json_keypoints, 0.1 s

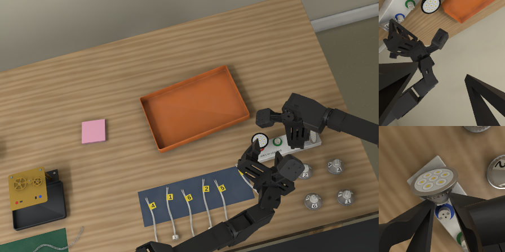R 461 -131 38, -4 -16 -99, -93 36 -2, 21. L 375 0 226, 88 -32 -35, 47 66 59, 66. Camera -103 160 1427, 44 1 -90, -23 -97 -13
{"right": {"points": [466.2, -112.3, 156.0, 480.0, -138.6, 38.0, 441.9, -124.1, 37.4]}, "left": {"points": [269.0, 38.3, 268.1, 395.0, 28.6, 251.5, 354.6, -27.9, 200.8]}}

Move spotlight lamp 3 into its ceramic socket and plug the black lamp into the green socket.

{"right": {"points": [466.0, -112.6, 158.5, 474.1, -137.8, 40.5, 445.4, -126.8, 40.1]}, "left": {"points": [269.2, 38.1, 268.1, 395.2, 28.5, 251.3, 354.8, -28.1, 200.7]}}
